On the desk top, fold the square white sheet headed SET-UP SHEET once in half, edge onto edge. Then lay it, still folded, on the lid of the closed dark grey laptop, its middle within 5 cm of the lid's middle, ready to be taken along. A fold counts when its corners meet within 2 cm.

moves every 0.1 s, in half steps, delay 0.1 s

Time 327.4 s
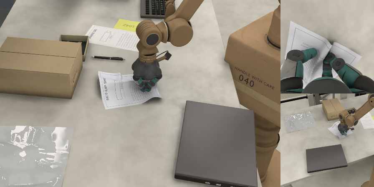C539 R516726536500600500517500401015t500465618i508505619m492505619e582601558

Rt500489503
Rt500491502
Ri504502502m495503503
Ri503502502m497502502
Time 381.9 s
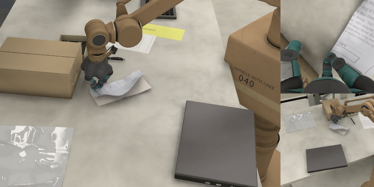C539 R472725536496599509544510411044t500423620i509505620m491505620e568627557

R498512502
R498510502i502501501
Rm497501501
Ri503502502m497502502
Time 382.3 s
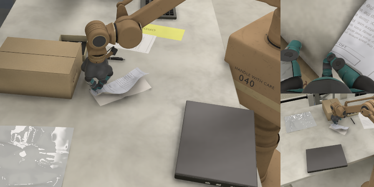C539 R472726536496600509544510411044t500423620i509505619m491505619e568629557

Ri504502502m496502502
R500506502i505503503m495503503
R500486506
R505464514
R526450524i499500500m501500500
R550452533i498499499
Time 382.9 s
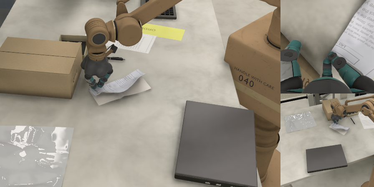C539 R473722538496599509544510411050t500423620i512507622m487507622e570622559

R567468538
R571484539
R564494536
R552496529
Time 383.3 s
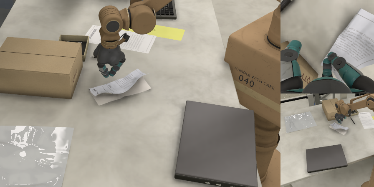C539 R484716545495599509544510411046t500423620i511506621m490506620e575610562

R531498516
hold
hold
hold
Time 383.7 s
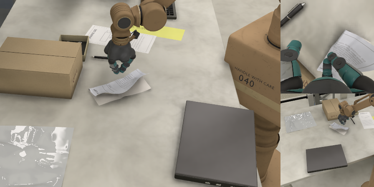C539 R491716549495599509544510411046t500423620i510506620m490506620e578605564

hold
R511516509
R519534519
R517540515
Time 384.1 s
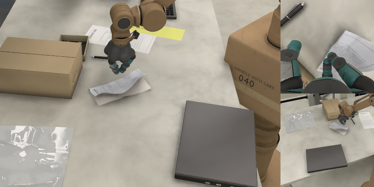C539 R492717549496599509544510411046t500423620i510506620m490506620e578605564

R508534503
R504526496
R504520496
R502514496
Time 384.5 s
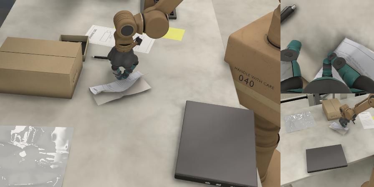C539 R494724551496599509544510411046t500423620i510506620m490506620e576608564

R502512498
Rm501499499
R500508498i499500500m503498498
Ri499499499m505497496
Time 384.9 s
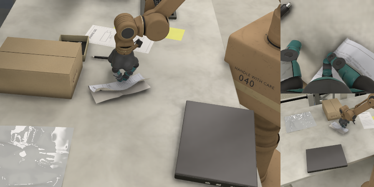C539 R495726550496599509544510411044t500423620i509505620m491505620e575609563

R500508500i498499499m506496496
Ri498499498m505497497
Ri496498498m501500500
Ri495497496m498501501
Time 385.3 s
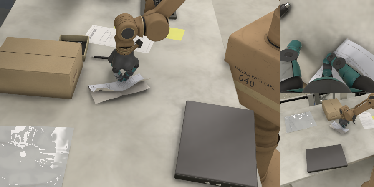C539 R495726550496599509544510411043t500423620i508505619m492505619e575609563

Ri494496496
Rm498501501
Ri494496496
Ri496498497
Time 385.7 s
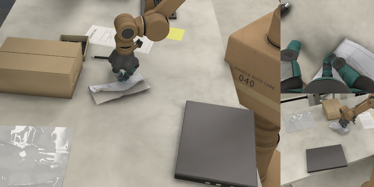C539 R495726550496600509544510411043t500423620i508505619m492505619e575609563

R498506500i501500500
Ri502501501
hold
hold
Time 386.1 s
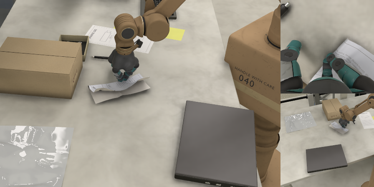C539 R495726550496600509544510411042t500423620i508505619m492505619e575609563

Ri502501501
hold
hold
hold
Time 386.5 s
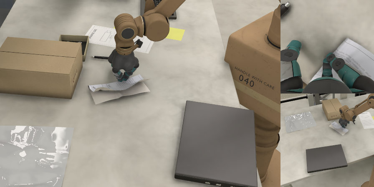C539 R495726550496600509544510411043t500423620i508505619m492505619e575609563

R498484500
R500464500
R514464503
R528476506
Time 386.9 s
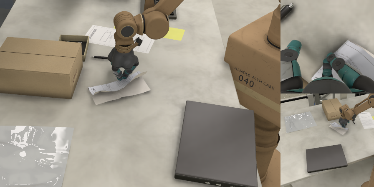C539 R494723550496599509544510411044t500423620i509505619m491505620e577607564

R522492505
R510498501
R502500500
hold
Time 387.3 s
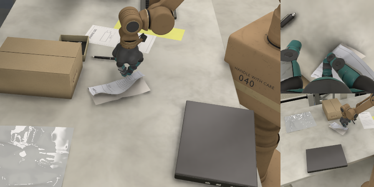C539 R498720551496599509544510411044t500423620i509505619m490505620e579603564

hold
hold
hold
R513502507
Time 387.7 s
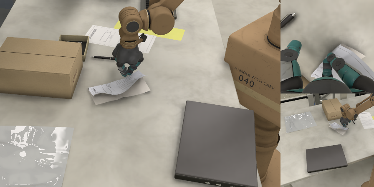C539 R498720551496599509544510411044t500423620i509505619m490506620e579603564

R521508511
R518516507
R508522501
R504524496
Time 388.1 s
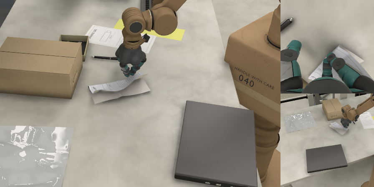C539 R501722552495599509544510411044t500423620i509505619m490506620e579602564

R502520496
R502516496
R502512498
hold
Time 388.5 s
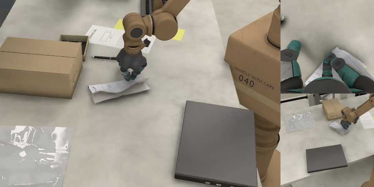C539 R502726551496599509544510411044t500423620i509505619m491505619e578605564

R502508500i502501501m498501501
Ri504502502m497502502
Ri505503503m496502502
Ri506503503m495503503
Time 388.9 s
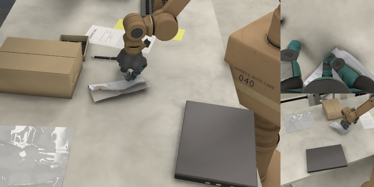C539 R502726551495599509544510411043t500423620i508505619m492505619e578605564

Ri507504504m494503503
Ri508504504m494504503
hold
Ri501501501m499501501
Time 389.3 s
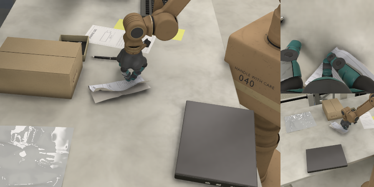C539 R502726551496600509544510411044t500423620i509505619m491505620e578605564

Rm498501501
hold
hold
Rm499500500
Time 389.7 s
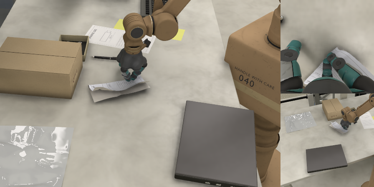C539 R502726551495600509544510411044t500423620i509505620m491505620e578605564

Ri501500500m502499499
hold
hold
Ri502501501m499501501
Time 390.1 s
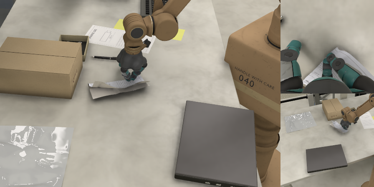C539 R502726551495600509544510411043t500423620i508505619m492505619e578605564

hold
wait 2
Rm498501501
Rm497502502
hold
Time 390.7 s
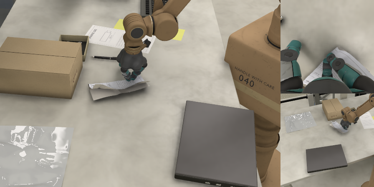C539 R502726551496600509544510411043t500423620i508505619m492505619e578605564

Rm496502502
Rm495503503
hold
Ri503502502m494504504
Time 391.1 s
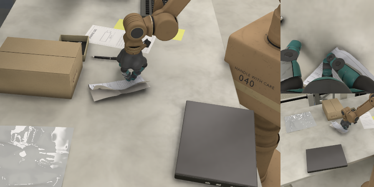C539 R502726551496600509544510411043t500423620i508505619m492505619e578605564

Ri502501502m493504504
R498506500
R498494500
R498478500i501500500m494503503
R506472500i498499499m498501501
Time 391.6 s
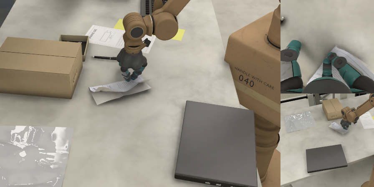C539 R502725551496599509544510411047t500423620i510506620m488507621e578605564

R514476501m502499499
Rm503498498
Ri501501501
R500500502
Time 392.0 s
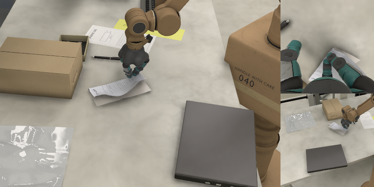C539 R504721551496599509544510411046t500423620i508505619m489507621e581601564

Rm502499499
Rm502499499
Rm502499499
R506500504m501500500
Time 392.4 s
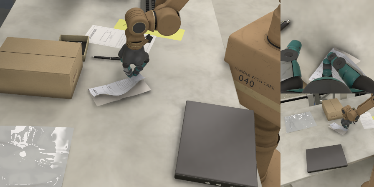C539 R504721552496599509544510411046t500423620i510506620m490506620e581601564

R517498513
R521502517
R515514511
R506524502
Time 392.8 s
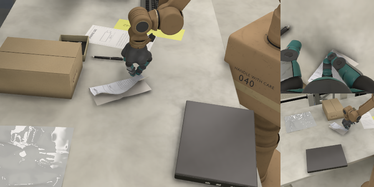C539 R507722554496599509544510411046t500423620i510506620m490506620e582600565

R502524496
R502516496
R502512498
R500508500
